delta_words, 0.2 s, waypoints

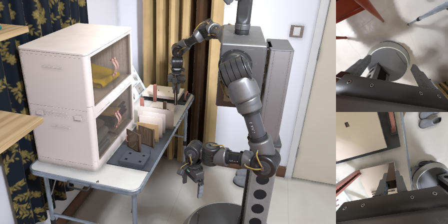R 68 883 2110, 0 100 1, 95 0 -30, 19. L 127 1015 1267, 0 100 1, -52 -1 86, 110. Base. Camera 1006, 1 44 90, 100 -2 0

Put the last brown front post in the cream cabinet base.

R left 1 open 14 L right 0 B500500500
